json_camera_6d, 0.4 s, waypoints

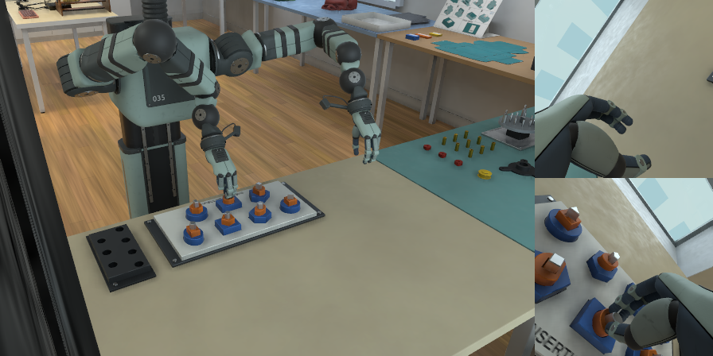R -101 37 1241, 1 89 46, 44 40 -80, 7, tips 11 28 104, 20 48 106, 5 48 105, -8 34 49. L 253 -60 1293, -2 88 48, -42 -45 79, 38, tips 13 -14 105, 20 -65 105, 5 -65 105, -8 -34 55. Base. Camera 698, 1 -87 -49
{"right": {"position": [-0.101, 0.037, 1.241], "rotation": [0.897, -0.213, 0.388, 0.442, 0.404, -0.801], "gripper": 0.007, "thumb": [0.011, 0.028, 0.104], "index": [0.020, 0.048, 0.106], "middle": [0.005, 0.048, 0.105], "ring": [-0.008, 0.034, 0.049]}, "left": {"position": [0.253, -0.060, 1.293], "rotation": [-0.907, 0.188, -0.376, -0.420, -0.446, 0.791], "gripper": 0.038, "thumb": [0.013, -0.014, 0.105], "index": [0.020, -0.065, 0.105], "middle": [0.005, -0.065, 0.105], "ring": [-0.008, -0.034, 0.055]}, "base": [0.000, 0.000, 0.000]}

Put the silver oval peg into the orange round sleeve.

{"right": {"position": [-0.101, 0.036, 1.241], "rotation": [0.897, -0.214, 0.388, 0.442, 0.404, -0.801], "gripper": 0.012, "thumb": [0.011, 0.025, 0.104], "index": [0.020, 0.052, 0.105], "middle": [0.005, 0.052, 0.105], "ring": [-0.008, 0.035, 0.049]}, "left": {"position": [0.253, -0.061, 1.293], "rotation": [-0.907, 0.188, -0.376, -0.420, -0.446, 0.791], "gripper": 0.038, "thumb": [0.012, -0.014, 0.105], "index": [0.020, -0.065, 0.105], "middle": [0.005, -0.065, 0.105], "ring": [-0.008, -0.034, 0.055]}, "base": [0.000, 0.000, 0.000]}
